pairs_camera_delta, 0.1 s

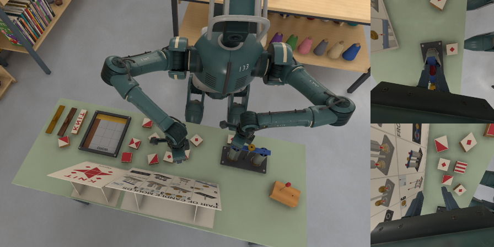R -30 130 967, 1 47 88, -17 -87 46, 46. L 229 90 1012, 1 47 88, 54 -75 39, 14. Base. Camera 1890, -1 -47 -88

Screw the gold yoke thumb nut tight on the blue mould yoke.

R: position x=+0 y=+0 z=+0 | L: position x=+0 y=+0 z=+1 rotation rx=+0.1 ry=+0.0 rz=+0.0 grip=+21 | base forward=+0 left=+0 turn_left=+0.0
